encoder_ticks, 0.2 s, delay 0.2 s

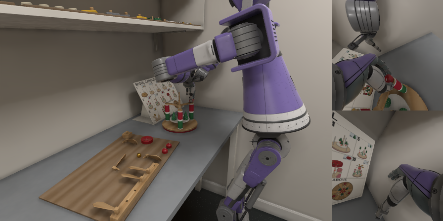R joints -63 132 30 108 25 -79 140, 490 -400 172, 27 -32 -91, 59 -69 42, 96, tips 15 -12 123, 21 106 124, 4 106 125, -13 107 122. L joints 84 11 -97 96 56 -47 24, 384 -166 155, 2 -1 -100, -34 94 -2, 20, tips 16 -29 124, 23 -65 125, 6 -65 125, -10 -40 63. Torso joints 521. Base. Camera -135 899 501, 53 -78 -33, -84 -54 -4
1327,3551,2390,3276,2333,1148,3646,96,15,-12,123,21,106,124,4,106,125,-13,107,122,3006,2170,949,3138,2682,1517,2323,20,16,-29,124,23,-65,125,6,-65,125,-10,-40,63,521,0,0,2048

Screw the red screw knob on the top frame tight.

1327,3551,2390,3276,2333,1147,3646,96,15,-12,123,21,106,124,4,106,125,-13,107,122,3030,2148,949,3013,3073,1553,1750,5,16,-45,119,23,-57,123,5,-54,122,-10,-41,58,521,0,0,2048
